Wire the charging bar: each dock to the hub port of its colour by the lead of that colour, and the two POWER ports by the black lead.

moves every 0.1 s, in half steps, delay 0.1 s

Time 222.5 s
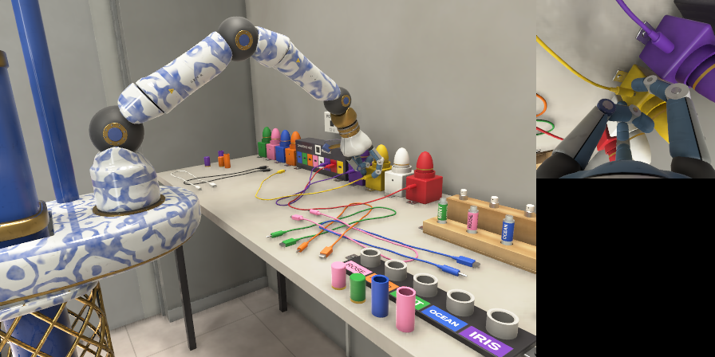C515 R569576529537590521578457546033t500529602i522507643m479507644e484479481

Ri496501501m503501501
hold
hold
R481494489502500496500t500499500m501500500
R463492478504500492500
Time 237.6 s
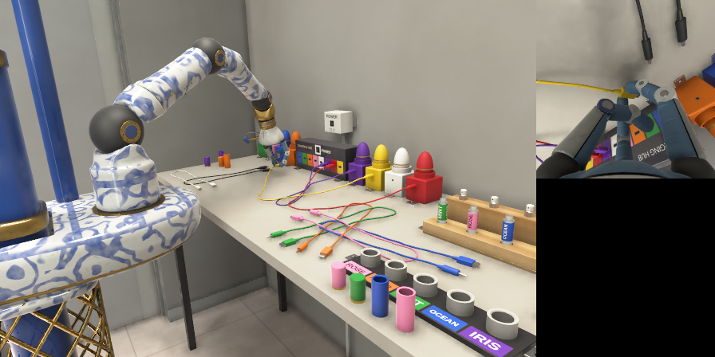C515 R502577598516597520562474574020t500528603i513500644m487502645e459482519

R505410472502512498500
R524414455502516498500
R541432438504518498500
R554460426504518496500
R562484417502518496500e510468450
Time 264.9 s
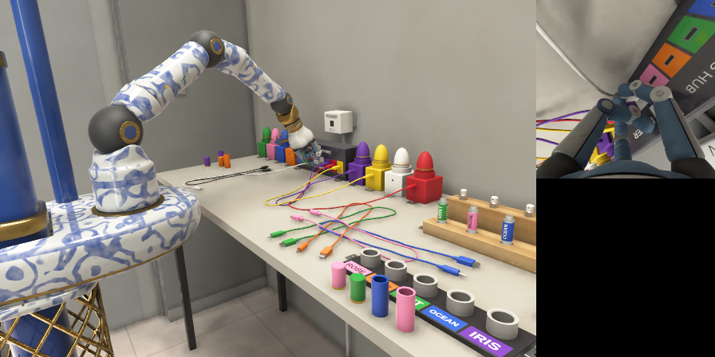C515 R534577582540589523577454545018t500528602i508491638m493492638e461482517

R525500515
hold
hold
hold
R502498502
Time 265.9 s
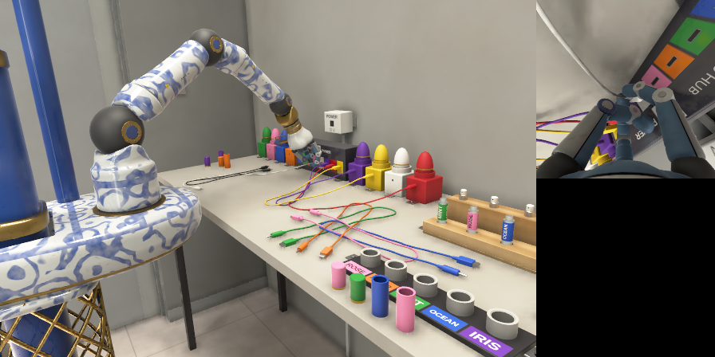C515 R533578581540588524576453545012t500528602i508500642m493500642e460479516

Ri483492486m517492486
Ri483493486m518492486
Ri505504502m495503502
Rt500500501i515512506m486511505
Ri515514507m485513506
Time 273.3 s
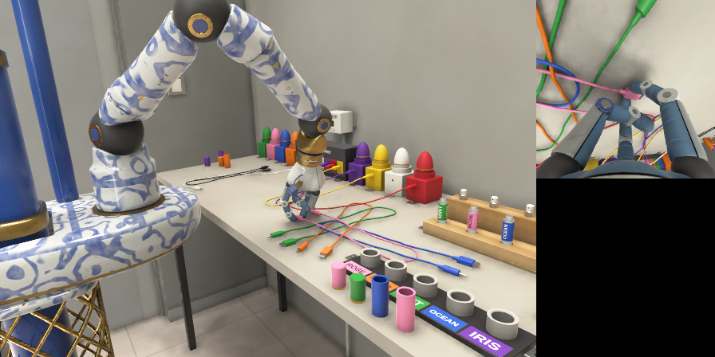C515 R515585475485597521443474578026t500529603i515508647m485508647e475472425

Ri495499498m505498499
Ri493499497m506498498
Ri493499497m507498497
Ri492499496m507498496
Rm508499495
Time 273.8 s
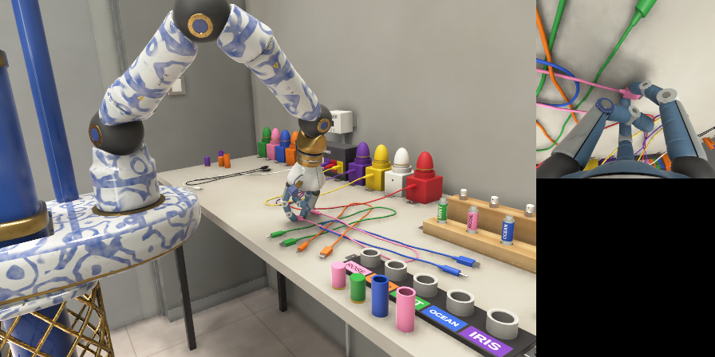C515 R515585475485597521443474578024t500529603i514507647m486507647e475472425

hold
hold
Ri490495498m510495498
Ri480489488m520490488
hold
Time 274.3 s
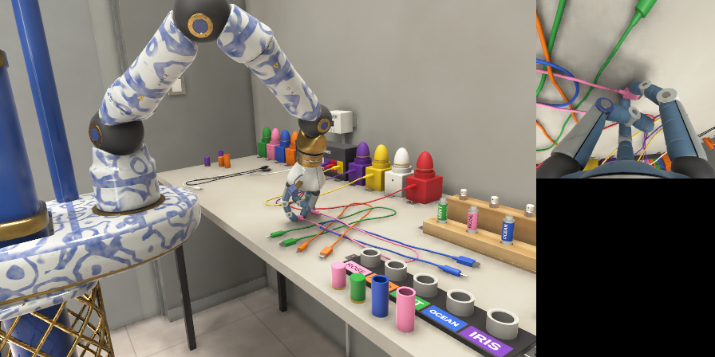C515 R515585475485597521443474578022t500528603i513504647m486504646e475472425

Ri481494488m519494488
Ri481499490m519498491
Rm518500491
hold
hold
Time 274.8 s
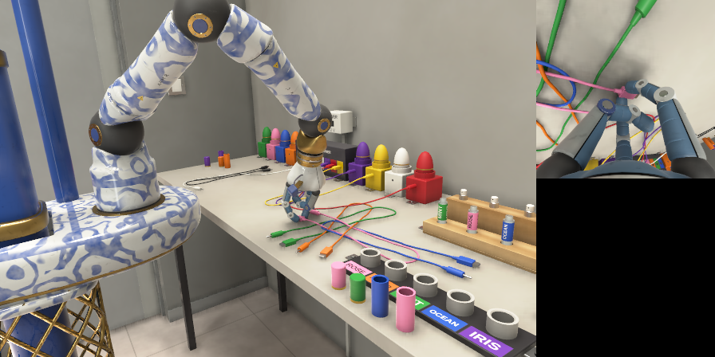C515 R515585475485597521443474578020t500528603i513501645m487501644e475472425

hold
R500486502
R500470502
R500468500
R500478500
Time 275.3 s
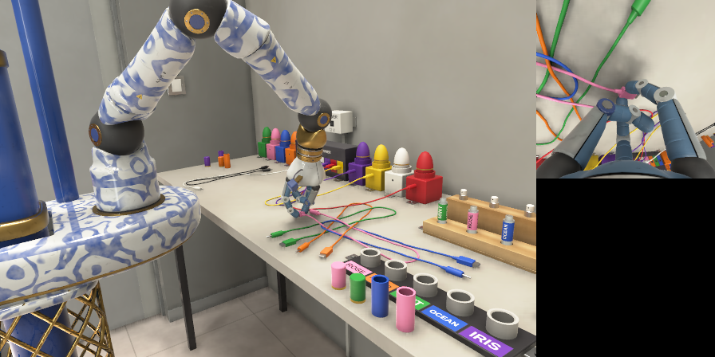C515 R515581475485597521443474578021t500529603i513501645m487501644e473470426

R500488500
R500496500
hold
hold
R496480498500502500500
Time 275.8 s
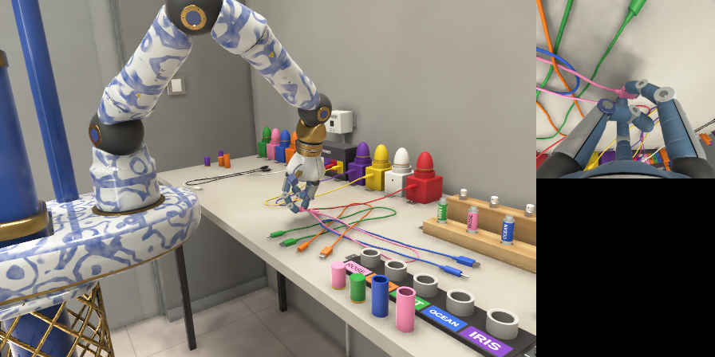C515 R515579475485597521443474578020t500528603i513501645m487501644e472469426

R492454498500506500500
R489430512502514502500
R491418530502524502500
R495424554502530502500
R500438574504534500500
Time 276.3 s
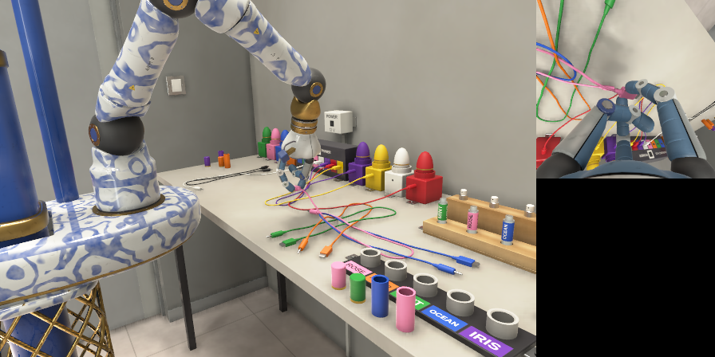C515 R513562481488596524456473586021t500529603i513501645m487501644e462459430

R506458588504536500500
R506474592504536502500
R503486596504538502500
R503492596504540500500
R503496594504540498500
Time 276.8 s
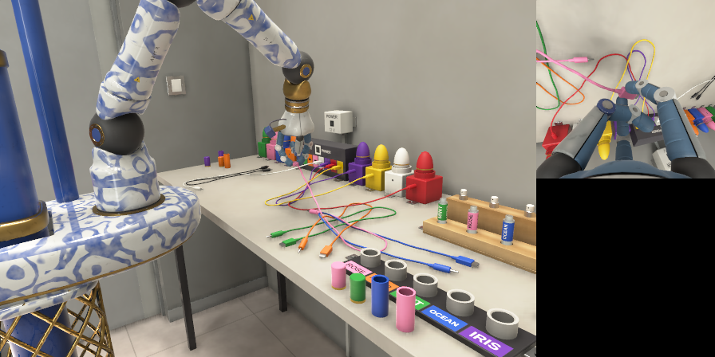C515 R514556506497596529488471595020t500528603i513501645m487501644e462454444

R504500592504540498500
R503502594504542498500
R503504596504542498500
R501504594502542498500
R501506594502544498500
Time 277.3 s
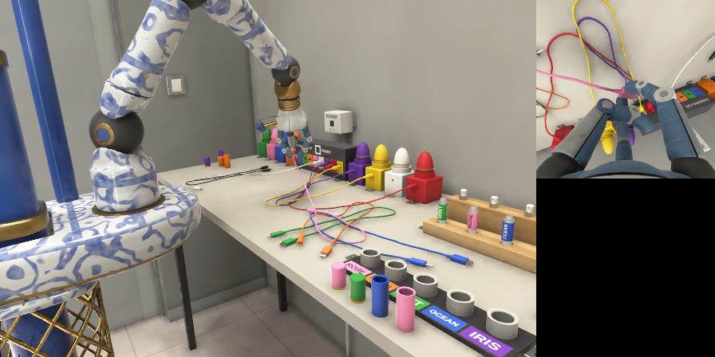C515 R515557531509595531523468592021t500529603i513501645m487501644e463453462

R503508596504542496500
R503510596504542496500
R503514596502542496500
R501516596502540496500
R501522598502538496500
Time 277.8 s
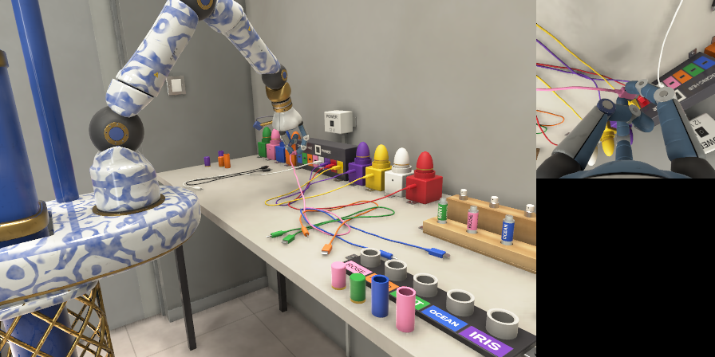C515 R516560557522594527555465576020t500528603i513501645m487501645e462457485

R503530594502538496500
R506544588500536496500e495552594
R510556585500534496500
R524558575502530496500
R537550568502526496500
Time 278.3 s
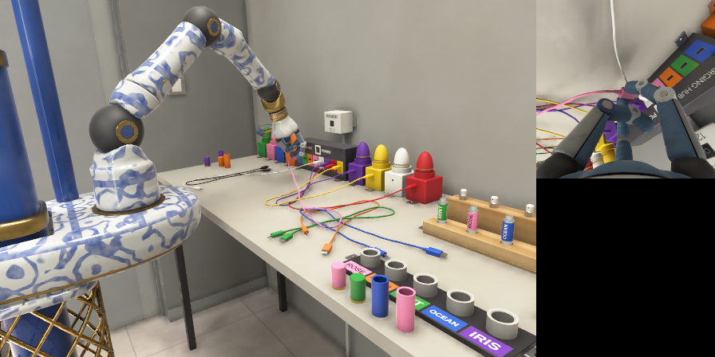C515 R519571580531593520576463554021t500529603i513501645m486502645e461472509

R540530546500518496500
R533514526
R523504511
R516502505
R508502502
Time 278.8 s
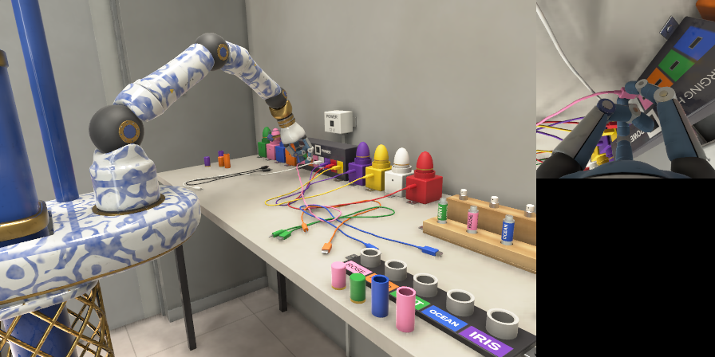C515 R527576587534593517579462548020t500528603i512500644m486502645e464483516

hold
hold
R508502504502512498500
R516502507504522496500
R516502509502516498500
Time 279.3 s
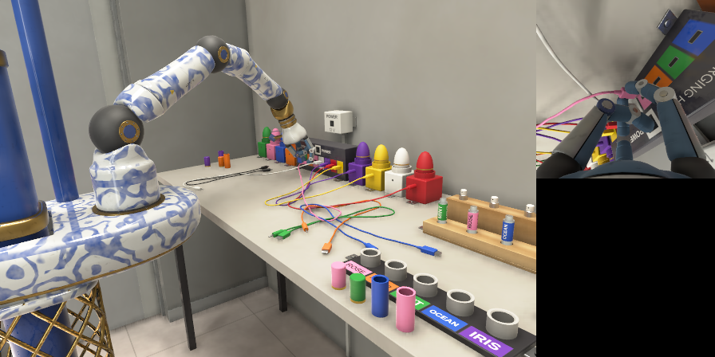C515 R529576588536592516582461541021t500529603i512500644m486502645e463485518

R514502507
R514500507
R512500507
R512500507
R514500507
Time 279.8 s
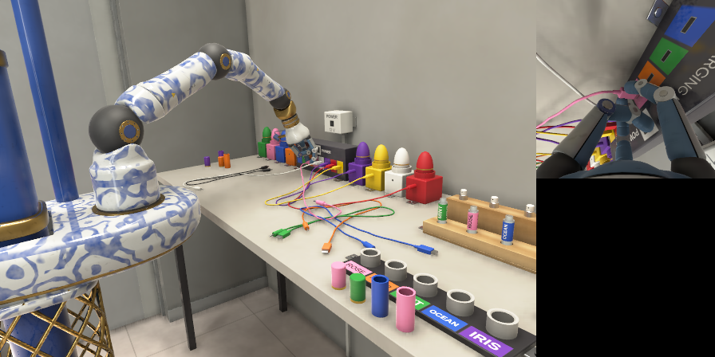C515 R531576590536592515583461539020t500528603i512499643m486501644e465489519

hold
hold
hold
R510500504510500490500
R514500507517500483500
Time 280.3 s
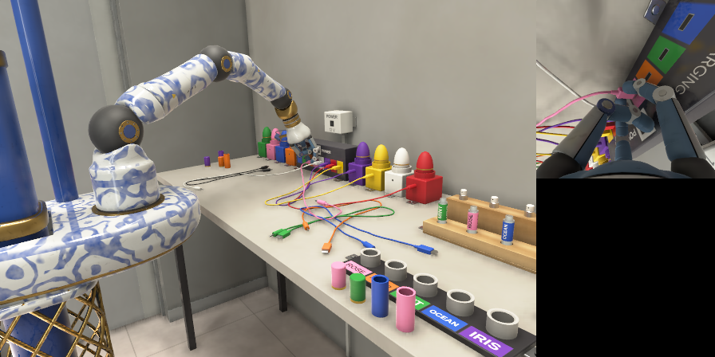C515 R533576590538591517582458538021t500529603i512496642m486498643e464489519

R514500507509500478500
R510502506497500478500
R510500504504500490500
R510500500514500503500
R506500498508500502500
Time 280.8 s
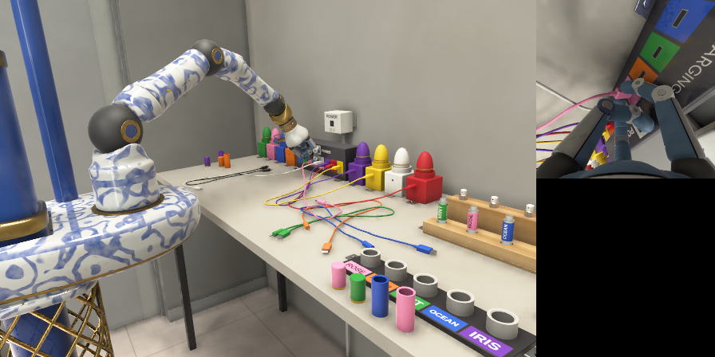C515 R534576591548585522577447535021t500528603i512494641m486497643e459486521

R500500498498500496500
R496500498494500496500
R498498496
R500498498
hold
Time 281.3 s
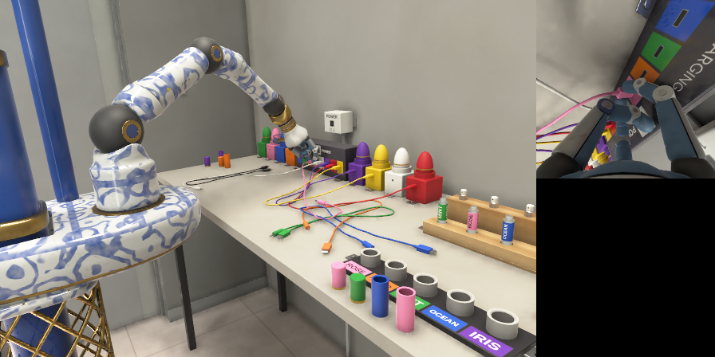C515 R533576591549585521577447535021t500529603i512497643m486500644e459484521

hold
R496498496
R492500492
hold
R496498496
hold
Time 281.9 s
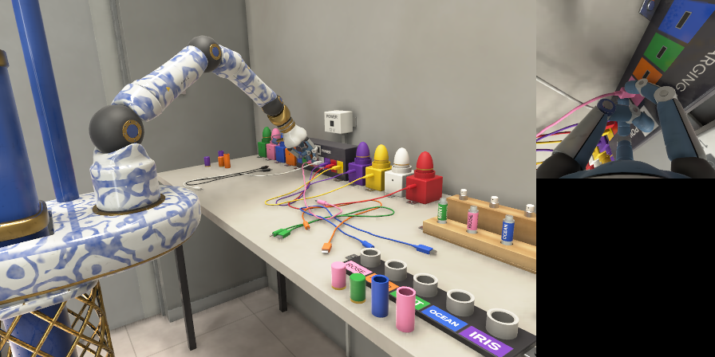C515 R532576590549584522577447535021t500528603i513500644m487503645e458483521

hold
Ri512507499m490506499
Ri511506498m489506498
Ri511506498m489506498
Ri507504500m490505500
Ri501500501m491504503
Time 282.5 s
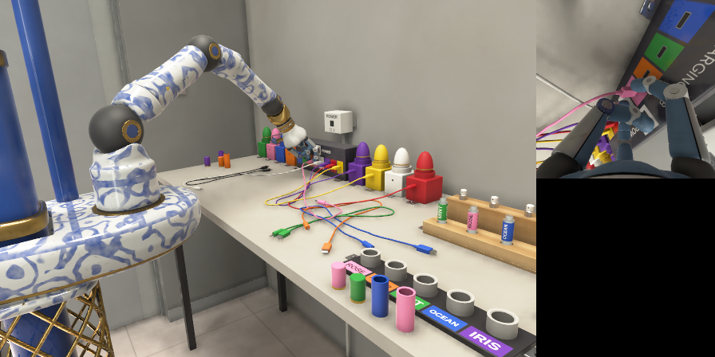C515 R532576590549585522577447535033t500529603i523506642m480508642e457483521

Ri497499502m494501506
Rm502495504
Ri497499501m508491502
Ri498499500m508490501
Rm507490500
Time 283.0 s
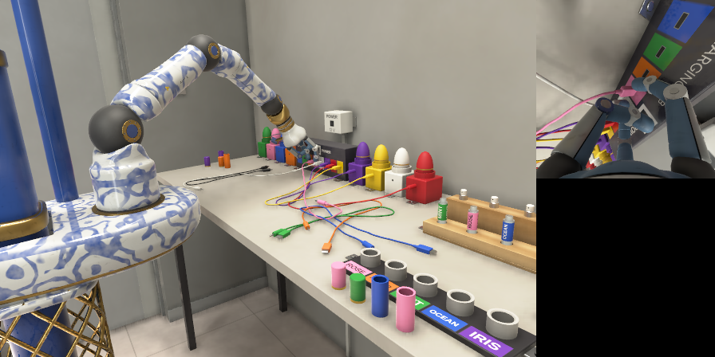C515 R532576590549584521577446535030t500529603i521505644m483506646e457483521

Ri499500500m501499500
Rm497506498
Rm493513498
Rm494510498
R490494494500498500500i498502502m498504501
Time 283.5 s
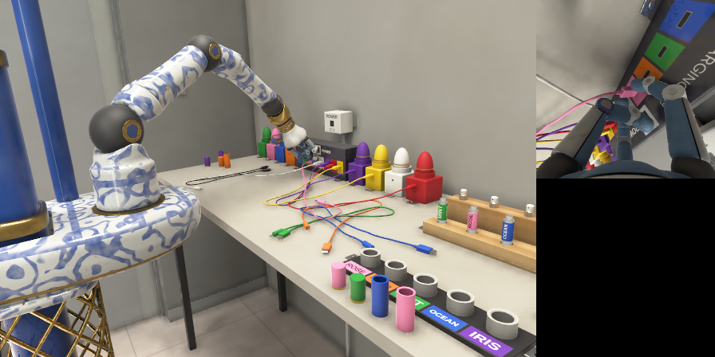C515 R532576590549585521577447535029t500529603i520505644m484506644e458483521

R471486481500492502500i498503502m500499502
R460478454500480504500i498503501m502498502
R462468422498466504500i498502500
R477470399496452506500i498501501
R495480390496446508500m501500501
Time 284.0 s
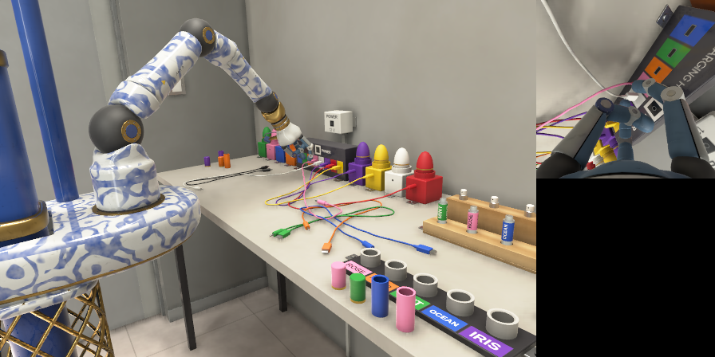C515 R524571578543585529570448549030t500528603i518509646m482509646e458467506

R511488390494442508500
R515492393494438508500
R517494397494436508500m501500500
R519494399494436506500
R517496399494436506500
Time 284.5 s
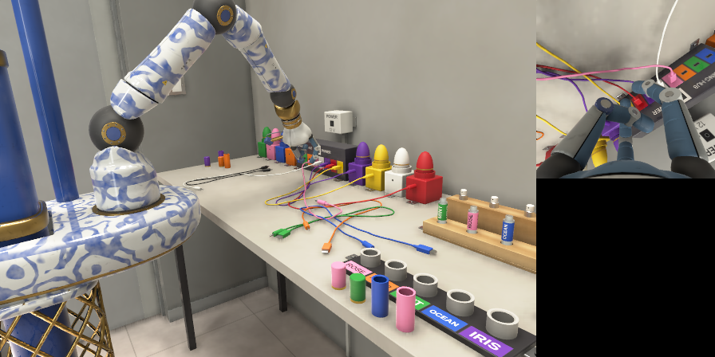C515 R526568551519589541535455582029t500529603i517509647m483510647e479467466

R517496403494436504500
R519498401494434504500
R519500401494436502500
R517502399494438502500e518556423
R517502395494440500500
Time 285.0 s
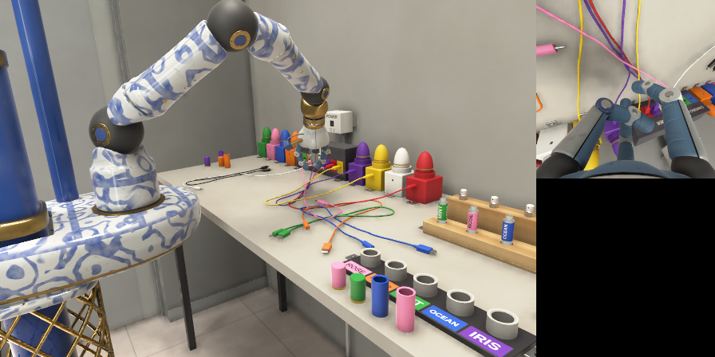C515 R530567525495592539485461591029t500529603i517509647m483510647e486480441

R517516397494442500500
R515536407494446500500
R511548432494460500500
R506550464496476500500
R500536490498488500500
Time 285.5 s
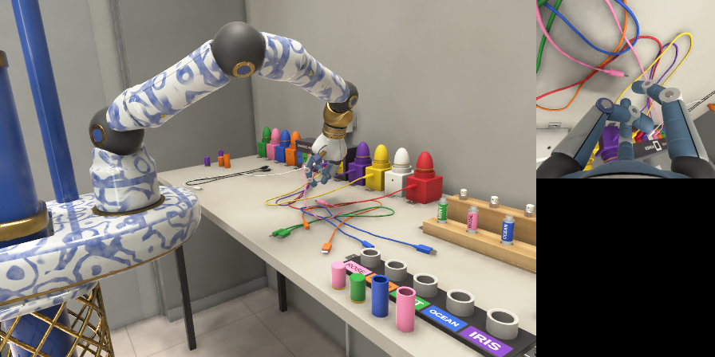C515 R533575502480594529447465577028t500528603i517509647m483510647e489491432

R500518498
R500504500
hold
hold
R506506498
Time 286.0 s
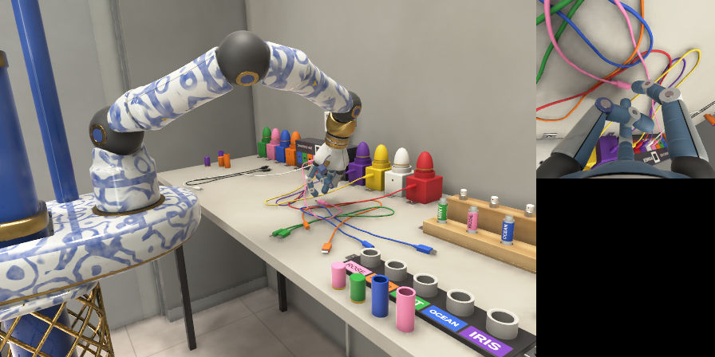C515 R533579502479594528444465575029t500529603i517509647m483510647e490492433

R512514497
R510522498498498498500
R506528500498496498500
R502526500
R502520498
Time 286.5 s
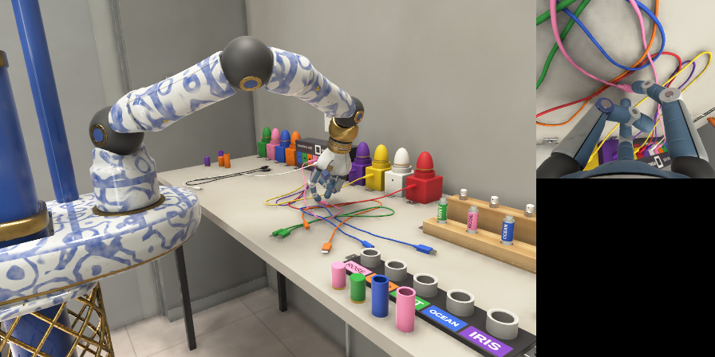C515 R535584502480594527443466575029t500529603i517509647m483510647e492495434

R500512500
R498508500
Ri499501500
hold
hold
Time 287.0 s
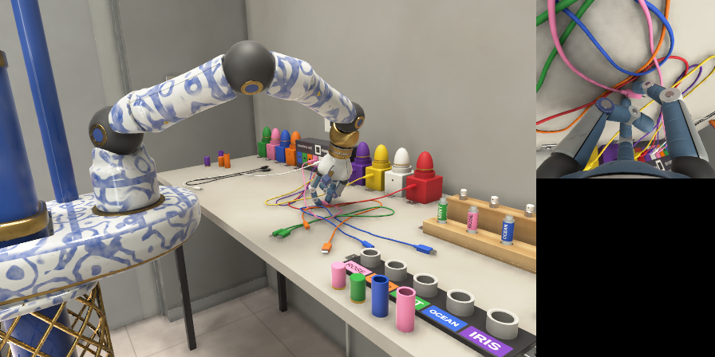C515 R535585501480594527443466575029t500529603i516510647m483510647e492496434

R498502500m501498500
R498498500i500501500
Rm502497500
Ri501500500
Ri500499500m501500500
R498500500m500501499
Rm500502499
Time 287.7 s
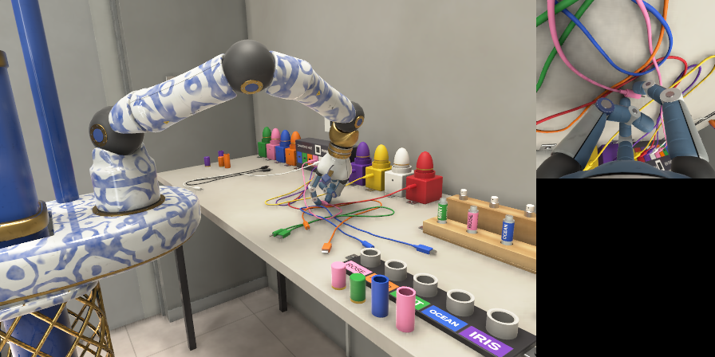C515 R535585501480594527443466575028t500529603i517510647m484508647e492496434

Rm499502499
Ri497498500m503499500
Ri482489492m518489493
hold
Ri483491491m516490492
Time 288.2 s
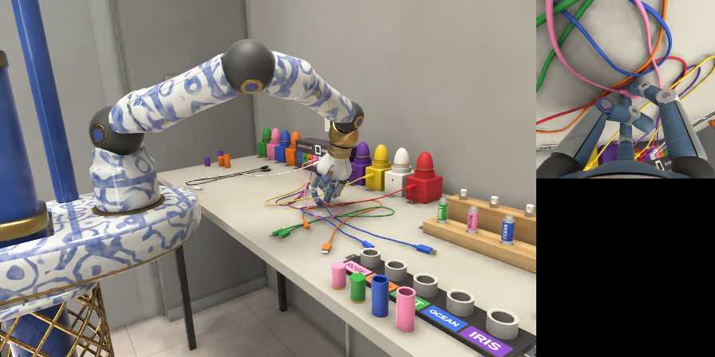C515 R534585501480594527443466575018t500528603i511505645m490505645e492496434

Ri478492486m521490486
Rm521493487
Ri478495487
Ri479497488m521496488
hold
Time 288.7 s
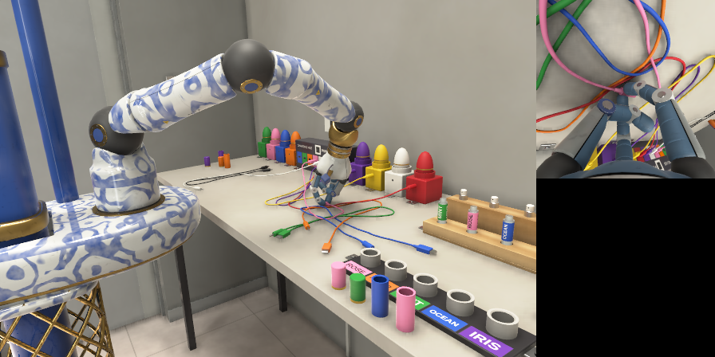C515 R534585501480594527443466575016t500529603i510500644m490500644e492495434

hold
R500488498
R500474498
R500470500
R500476500500498502500
R500488500
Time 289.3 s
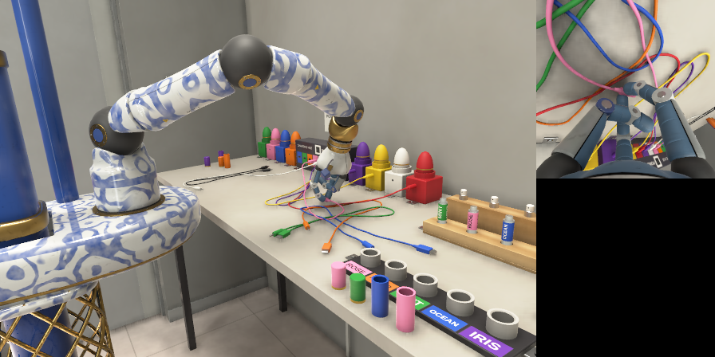C515 R534580501480594527443466575016t500529603i510499644m491500644e491493434

R500496500
hold
hold
R494480502
R480464505
R447462511500496500500
